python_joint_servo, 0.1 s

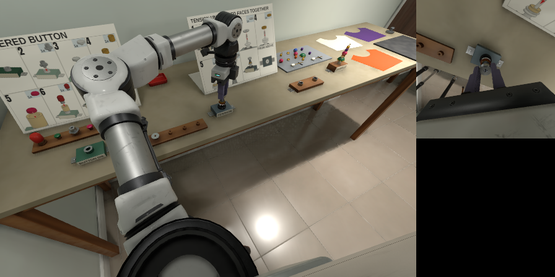R joints -21 109 92 84 71 90 -111, 768 -215 945, 0 0 -100, 75 -66 0, 24. Torso joints 563. Base. Camera 244 -20 1350, 62 -16 -77, -26 -97 0
arm.servo_j([-0.366, 1.897, 1.607, 1.462, 1.243, 1.569, -1.935])
arm.gripper.move(0.024)
torso.move(0.563)
base.move(0.000, 0.000, 0.000)

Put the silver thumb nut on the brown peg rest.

arm.servo_j([-0.365, 1.920, 1.637, 1.464, 1.217, 1.543, -2.408])
arm.gripper.move(0.000)
torso.move(0.564)
